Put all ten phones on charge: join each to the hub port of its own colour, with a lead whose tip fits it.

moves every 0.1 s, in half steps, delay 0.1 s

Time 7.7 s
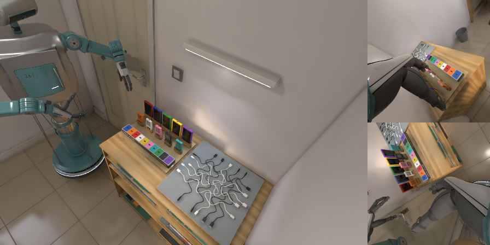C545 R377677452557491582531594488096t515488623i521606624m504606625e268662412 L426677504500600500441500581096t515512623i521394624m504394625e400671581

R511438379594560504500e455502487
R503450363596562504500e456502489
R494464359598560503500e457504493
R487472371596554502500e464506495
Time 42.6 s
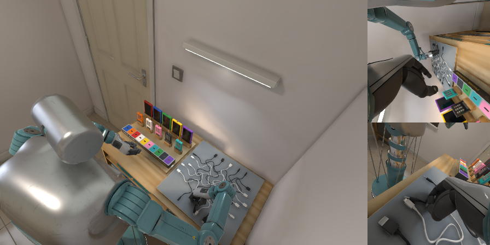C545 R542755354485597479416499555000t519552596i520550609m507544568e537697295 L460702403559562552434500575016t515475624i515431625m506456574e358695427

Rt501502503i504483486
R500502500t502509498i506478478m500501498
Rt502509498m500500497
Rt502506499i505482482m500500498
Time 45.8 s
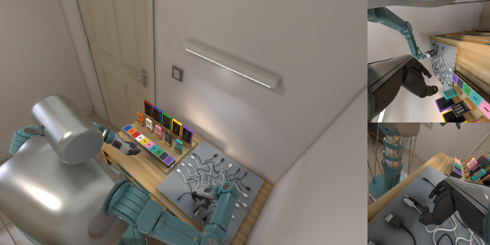C545 R546750353485597479421501562016t517525606i517568608m506543574e539693291 L460702402559562552434500575016t515475624i515431625m506456574e358695427

hold
hold
hold
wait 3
R494504494t501503500i501497500
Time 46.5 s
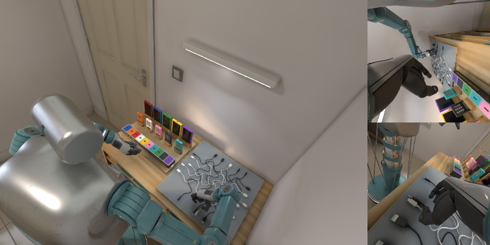C545 R546750351484597480422500563016t517525606i517568608m506543574e538693289 L460702403559562552434500575016t515475624i515431625m506456574e358695427

R489506488
R484512480t500503500i500497500
R479516475t500501500i500497499m500500499
R484520480t500506498i501493497m500500497
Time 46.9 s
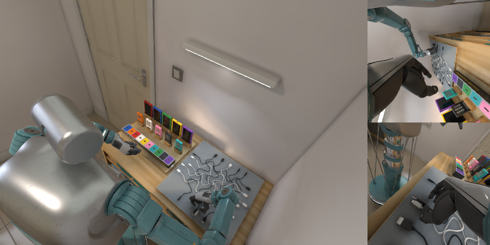C545 R543752348484597480422500563012t517528606i518565608m506543574e537692287 L460702403559562552434500575016t515475624i515431625m506456574e358695427

R490518487t500499500i500499500m499500500
R494516494t500500501i499502501m500500501
R496516496i499504501
R496516496t501498502
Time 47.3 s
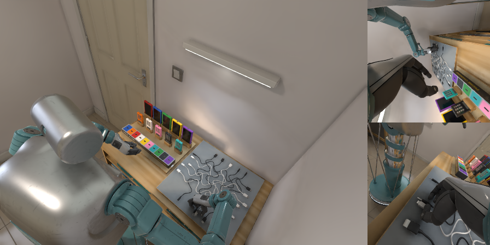C545 R541754346485597480422501563008t517530604i518564608m506543574e536692284 L460702403559562552434500575016t515475624i515431625m506456574e358695427

Rt501497504
hold
hold
Rt500498504i500499500
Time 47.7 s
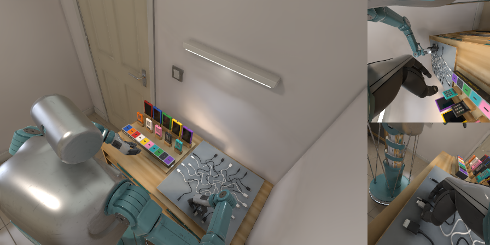C545 R541754346485597480422501563009t517531604i517565608m506543574e536692284 L460702403559562552434500575016t515475624i515431625m506456574e358695427

Rt500502503i500495500
hold
Rt500502502i500495500
Rt500501503i500495500
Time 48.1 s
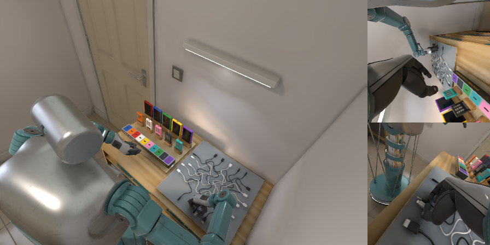C545 R541754346485597480422501563004t517533604i518561608m506543574e536692284 L460702403559562552434500575016t515475624i515431625m506456574e358695427

Rt500501503i500495500
Rt500501503i500495500
Rt501501503i501495500
Ri501495500
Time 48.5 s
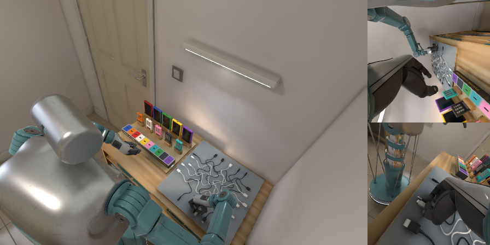C545 R541755346485597480422501563000t517537603i518556608m507543574e536692284 L460702403559562552434500575016t515475624i515431625m506456574e358695427

Rt501499502i501496497m500500499
hold
R497508494m500500498
R496502496
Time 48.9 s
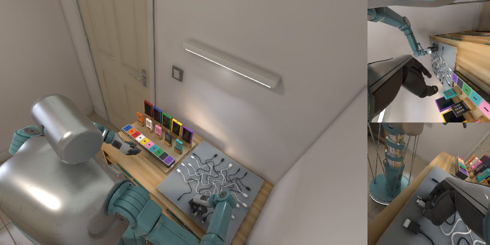C545 R541755346485597480422500563000t518537602i519556609m507544573e536692284 L460702403559562552434500575016t515475624i515431625m506456574e358695427

R494488494
R495474491t501501501i501494497m500500498
R493462490t500502500i500497499m500500499
R490460490t500503500i500497500
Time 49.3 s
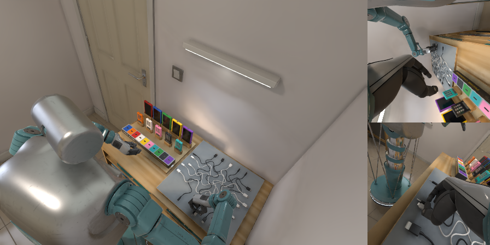C545 R540751345484597480422500563000t518537605i520551606m507543571e537691282 L460702403559562552434500575016t515475624i515431625m506456574e358695427

R494472494t500502502i500500502m500500503
Rt500503502
Rt500504501
Rt500505500
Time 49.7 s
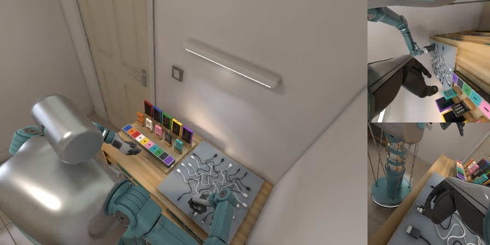C545 R539746343484597480422500563000t518539607i519551608m507543573e537687279 L460702403559562552434500575016t515475624i515431625m506456574e358695427

Rt500502498i500497498m500500499
Ri500497498m500500497
Rt500501498
R506504506m500500497
R511510514m500500497
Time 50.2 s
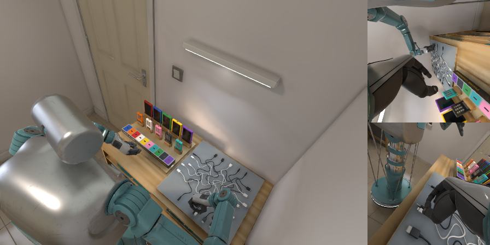C545 R539746343484597480422500563000t518540606i519551607m507543571e537687279 L460702403559562552434500575016t515475624i515431625m506456574e358695427

R519518523
R527524532
R527528532
R521530527
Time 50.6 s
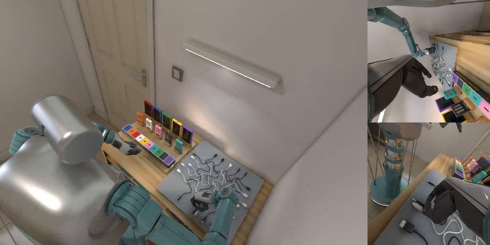C545 R543750348484597480422500563000t518540606i519551607m507544568e538691286 L460702403559562552434500575016t515475624i515431625m506456574e358695427

R512526516
R504520504
R500512500
Rt501504498i501496498
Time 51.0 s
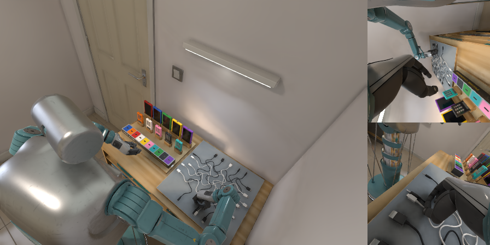C545 R546755352484597480422500563000t518540606i519551607m507544568e538695292 L460702403559562552434500575016t515475624i515431625m506456574e358695427

Rt502513493i503488492
Rt503521486i504481485m500501499
Rt504524483i505480483m500500498
Rt503518488i504486488m500500499
Rt500503496i500501497m500499503
Rt499490501i498516501m499500505
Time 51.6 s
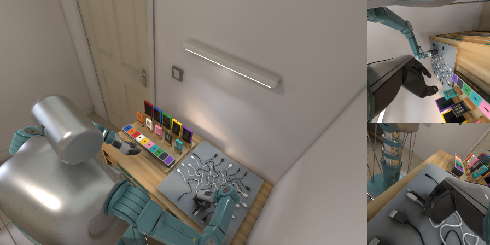C545 R546755352484597480422500563000t518540606i520550606m507544567e538695292 L460702402559562552434500575016t515475624i515431625m506456574e358695427

Rt499487500i497518501
Rt499483503i498515502m500501503
Rt499484503m500500502
Rt500488502m500500502
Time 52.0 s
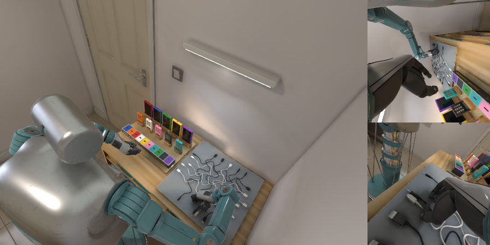C545 R546756352484597480422500563013t517528605i517568607m506544572e538695292 L460702403559562552434500575016t515475624i515431625m506456574e358695427

R501500499
R501496499t500495501m500500501
R503490500
R511482512t499500500
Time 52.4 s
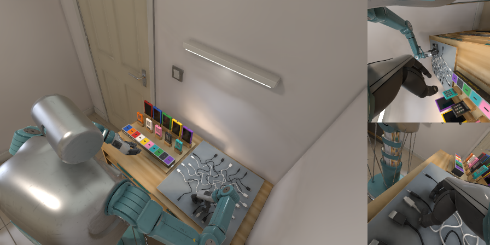C545 R546755352484597480422500563022t517519607i517569607m506544574e538695292 L460702403559562552434500575016t515475624i515431625m506456574e358695427

R519478523t500505500
R522480529t500506499
R518488525
R511494514
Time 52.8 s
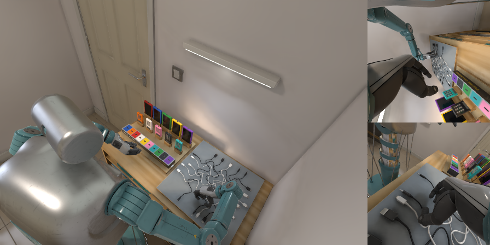C545 R550751356484597480422500563018t517523606i517569607m506544574e539694296 L460702403559562552434500575016t515475624i515431625m506456574e358695427

R504498504t500502500
Rt500501500
hold
hold
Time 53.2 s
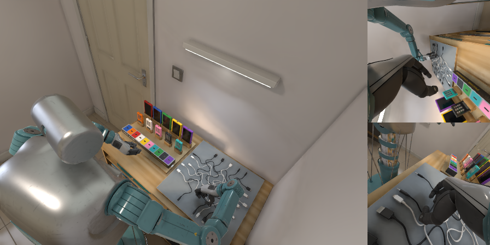C545 R551750358484597480422500563016t517525606i517569607m506544574e540695299 L460702403559562552434500575016t515475624i515431625m506456574e358695427

hold
hold
R500502497500508500500t500503500i500496500
R497504491500516500500t500505499i501495499m500500499
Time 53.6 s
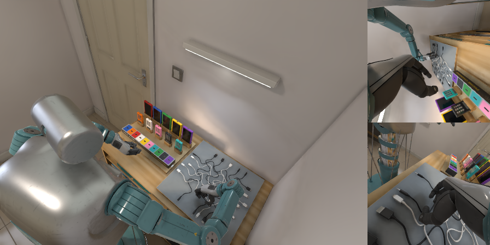C545 R551750358484597480422500563016t517525606i517569607m506544574e540695298 L460702403559562552434500575016t515475624i515431625m506456574e358695427

R496506484500524500500t500501500i500499500m500500501
R498508480500532500500t501504499i501496499m500500499
R496510479500536500500t501511496i502489495m500500497
R495510480500536500500t500499500i500499500m500500501
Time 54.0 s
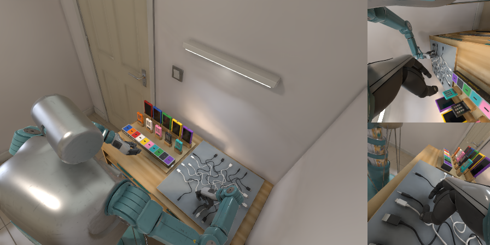C545 R550752354480597483436500577009t518530605i518564607m506544573e538694291 L460702403559562552434500575016t515475624i515431625m506456574e358695427

R495512483500526500500t500497502i499504502m500500502
R495518489500516500500m500500502
R496518496
R497514497
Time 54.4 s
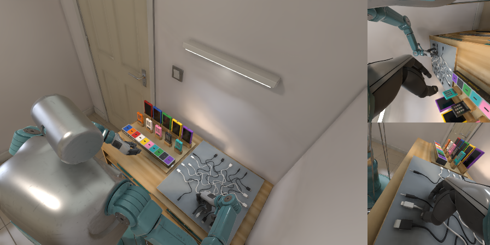C545 R549755351478597487451500587010t518529606i518565608m506543574e535693283 L460702403559562552434500575016t515475624i515431625m506456574e358695427

R499510499500500500500t500499500
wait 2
Rt499499502
Rt499501502i500497500
Rt500504501i501495500
Rt500504501
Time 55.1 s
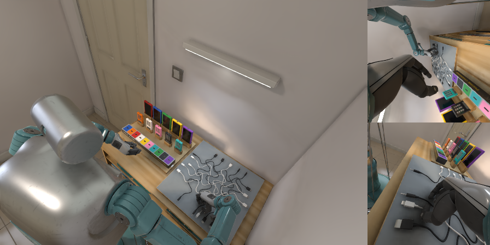C545 R549755351478597487451501587010t518529605i518565608m506543574e535693282 L460702402559562552434500575016t515475624i515431625m506456574e358695427

Rt500499501i501495500
Ri500495500
Ri500495500
Ri500495500
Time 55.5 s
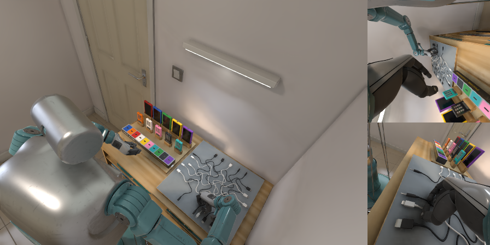C545 R549755351478597487451501587006t518530605i519558608m506543574e535693282 L460702402559562552434500575016t515475624i515431625m506456574e358695427

Ri501495500
Ri501495500
Ri501495499
Ri500495499
